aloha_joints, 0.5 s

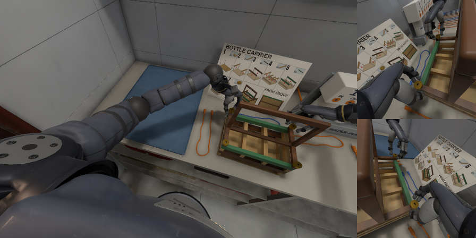R joints 53 38 -36 58 88 -82 -43, 614 -296 136, -22 17 -96, 63 78 -1, 32, tips 15 23 125, 24 70 126, 7 70 126, -10 40 62, -22 39 56. L joints 53 16 -52 79 60 -66 8, 591 -27 136, -19 -20 -96, -75 66 1, 31, tips 15 -24 124, 24 -70 126, 7 -69 125, -10 -41 62, -21 -39 56. Torso joints 743. Base. Head 25 55. Camera 116 30 643, 52 24 -82, 42 -91 0
[0.925, 0.271, -0.911, 1.372, 1.045, -1.151, 0.144, 0.32, 0.015, -0.024, 0.124, 0.024, -0.070, 0.126, 0.007, -0.069, 0.125, -0.010, -0.041, 0.062, -0.021, -0.039, 0.056, 0.931, 0.670, -0.624, 1.004, 1.530, -1.428, -0.755, 0.33, 0.015, 0.023, 0.125, 0.024, 0.070, 0.126, 0.007, 0.070, 0.126, -0.010, 0.040, 0.062, -0.022, 0.039, 0.056, 0.743, 0.000, 0.000, 0.000, 0.429, 0.961]

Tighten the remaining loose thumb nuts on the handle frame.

[0.855, 0.272, -0.917, 1.548, 0.670, -1.208, 0.687, 0.32, 0.015, -0.023, 0.124, 0.024, -0.070, 0.125, 0.007, -0.069, 0.125, -0.009, -0.041, 0.064, -0.021, -0.039, 0.059, 1.141, 0.500, -0.708, 0.580, 1.527, -1.682, -1.252, 0.33, 0.015, 0.024, 0.125, 0.023, 0.070, 0.126, 0.006, 0.071, 0.126, -0.010, 0.040, 0.066, -0.021, 0.039, 0.060, 0.742, 0.000, 0.000, 0.000, 0.431, 0.959]
